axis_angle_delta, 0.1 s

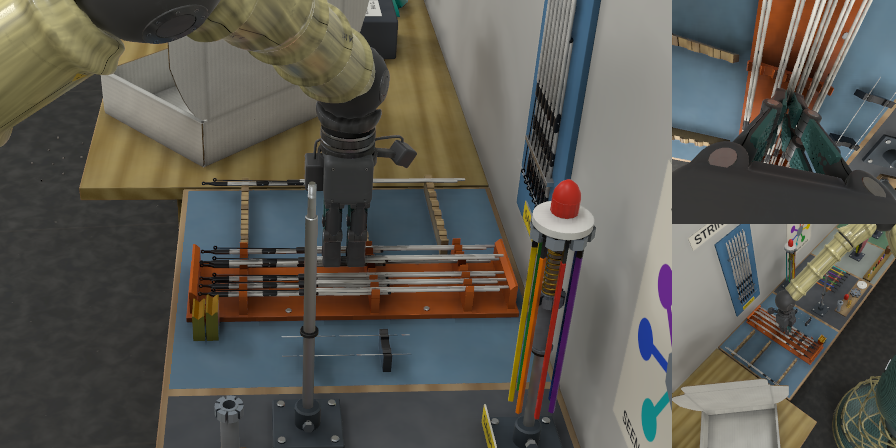R 682 49 64, 0 0 -100, -6 -100 0, 7. Camera 517 -1053 820, 12 83 -54, 99 -12 3

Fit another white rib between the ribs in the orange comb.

position: 0.0 0.1 -0.8; rotation: 0.80 -0.53 -0.29 0.1; gripper: 0.0
